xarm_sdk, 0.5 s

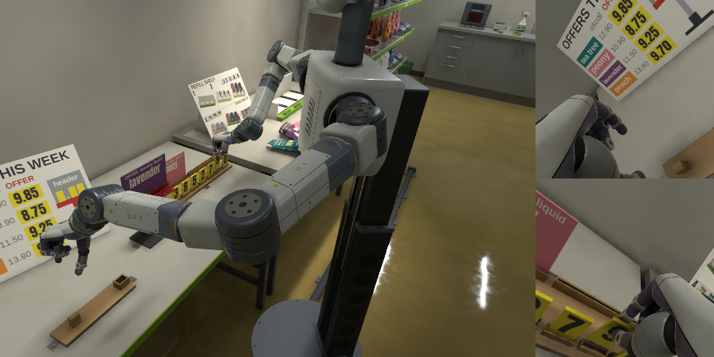R 364 -466 91, 18 -17 -97, 73 -63 25, 0, tips 15 39 124, 16 54 125, 7 43 71, -10 41 62, -21 39 56. L 706 250 191, 17 20 -97, -82 57 -2, 32, tips 15 -14 124, 15 -79 125, 6 -43 74, -10 -40 66, -21 -39 60. Base. Camera 382 920 831, -14 -84 -52, -99 12 8
right.set_servo_cartesian([364.1, -465.9, 90.6, 165.7, 0.4, 49.1])
right.set_gripper_position(0)
right.move_thumb(15.0, 38.9, 123.8)
right.move_index(16.3, 54.4, 125.3)
right.move_middle(6.6, 43.3, 70.9)
right.move_ring(-10.0, 40.6, 62.3)
right.move_little(-20.8, 39.3, 56.4)
left.set_servo_cartesian([705.9, 250.2, 191.0, -178.7, 15.0, -124.6])
left.set_gripper_position(282)
left.move_thumb(14.9, -14.4, 124.1)
left.move_index(14.9, -79.2, 125.4)
left.move_middle(6.2, -43.4, 74.3)
left.move_ring(-9.7, -40.3, 65.8)
left.move_little(-21.1, -39.0, 59.5)
base.move(0.0, 0.0, 0.0)

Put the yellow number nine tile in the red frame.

right.set_servo_cartesian([384.8, -390.1, 160.1, 165.7, 0.4, 49.1])
right.move_thumb(15.8, 47.2, 121.3)
right.move_index(18.2, 45.7, 122.1)
right.move_middle(6.6, 43.3, 65.9)
right.move_ring(-9.9, 41.6, 57.0)
right.move_little(-20.9, 39.9, 53.1)
left.set_servo_cartesian([705.4, 250.5, 191.3, -178.7, 15.0, -124.6])
left.set_gripper_position(285)
left.move_thumb(14.9, -14.6, 124.1)
left.move_index(14.9, -79.1, 125.4)
left.move_middle(6.2, -43.6, 73.7)
left.move_ring(-9.8, -40.3, 65.3)
left.move_little(-20.9, -38.9, 59.6)
base.move(-0.1, -0.1, 0.0)
